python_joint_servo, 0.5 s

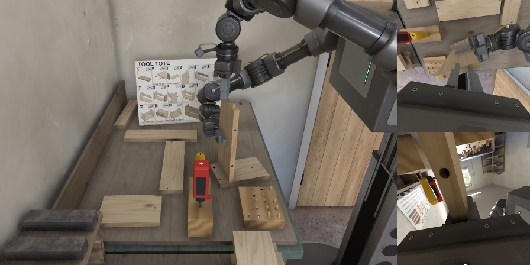R joints 49 22 -61 62 -66 51 10, 482 -28 175, -32 95 -1, -95 -32 0, 18. L joints 117 -9 -111 83 -67 29 -12, 500 -50 338, 0 0 -100, -27 -96 0, 20. Torso joints 834. Base. Camera 545 883 741, 3 -86 -51, -100 -5 1
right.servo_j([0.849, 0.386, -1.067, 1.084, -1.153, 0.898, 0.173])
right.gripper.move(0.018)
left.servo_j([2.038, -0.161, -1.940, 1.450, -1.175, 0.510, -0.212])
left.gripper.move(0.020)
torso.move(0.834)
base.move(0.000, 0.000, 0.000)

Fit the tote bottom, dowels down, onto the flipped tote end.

right.servo_j([0.849, 0.386, -1.068, 1.081, -1.153, 0.900, 0.172])
right.gripper.move(0.000)
left.servo_j([2.070, 0.070, -1.900, 1.753, -1.193, 0.436, -0.183])
